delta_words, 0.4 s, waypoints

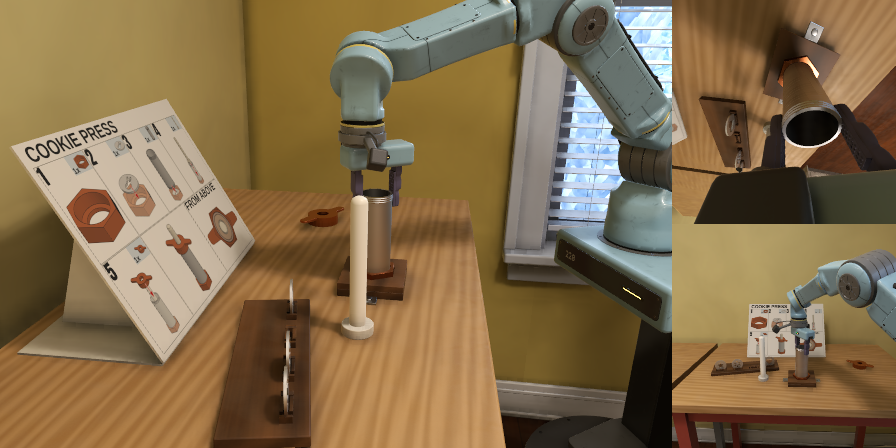R 38 256 843, 0 100 0, 92 0 39, 49. Base. Camera 1256, 0 33 95, 100 0 0

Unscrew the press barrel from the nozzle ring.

R right 16 down 4 near 14 ccw 55 close 9 B500500500
